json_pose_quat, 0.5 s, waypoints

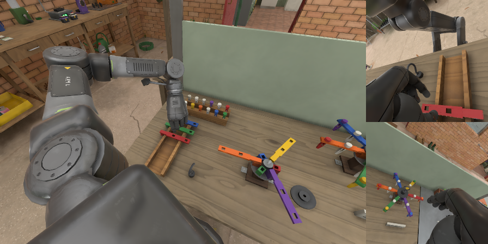R 415 -285 510, 0 0 -100, 100 0 0, 96, tips 15 -12 123, 21 106 124, 4 106 125, -13 107 122, -28 104 102. L 302 365 110, 0 0 -100, 61 79 0, 14, tips 15 -26 124, 15 -67 125, 6 -43 74, -10 -41 66, -21 -39 59. Base. Head 45 48. Camera 58 56 588, 45 47 -75, 71 -71 -2
{"right": {"position": [0.415, -0.285, 0.510], "rotation": [0.002, 0.707, 0.707, 0.000], "gripper": 0.096, "thumb": [0.015, -0.012, 0.123], "index": [0.021, 0.106, 0.124], "middle": [0.004, 0.106, 0.125], "ring": [-0.013, 0.107, 0.122], "little": [-0.028, 0.104, 0.102]}, "left": {"position": [0.302, 0.365, 0.110], "rotation": [0.001, -0.325, -0.946, -0.002], "gripper": 0.014, "thumb": [0.015, -0.026, 0.124], "index": [0.015, -0.067, 0.125], "middle": [0.006, -0.043, 0.074], "ring": [-0.010, -0.041, 0.066], "little": [-0.021, -0.039, 0.059]}, "base": [0.000, 0.000, 0.000], "head": [0.786, 0.839]}

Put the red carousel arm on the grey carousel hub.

{"right": {"position": [0.415, -0.285, 0.511], "rotation": [0.001, 0.707, 0.707, 0.000]}, "left": {"position": [0.281, 0.430, 0.073], "rotation": [0.000, -0.566, -0.825, -0.001], "index": [0.015, -0.068, 0.125], "middle": [0.006, -0.043, 0.075], "ring": [-0.010, -0.040, 0.065]}, "head": [0.784, 0.838]}
